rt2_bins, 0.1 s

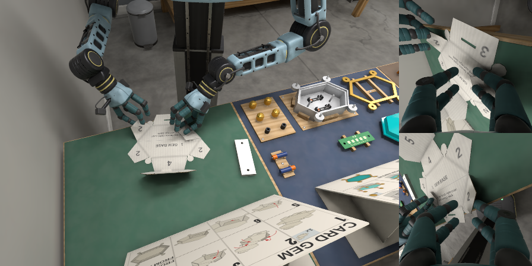R 305 -175 39, 17 55 -82, -24 -78 -57, 25, tips 19 -20 131, 19 21 131, -19 20 131, -19 -20 131. L 325 -41 31, 46 -56 -68, -25 66 -71, 24, tips 19 20 131, 19 -20 131, -19 -20 131, -19 20 131. Base. Camera 778 33 654, -57 -1 -82, -4 100 2

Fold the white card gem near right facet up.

0 131 132 129 129 127 128 198 128 128 128 128 127 128 128 128 128 128 128 128 128 128 128 128 128 128 181 128 128 128 128 128 128 128 128 128 128 128 128 128 128 128
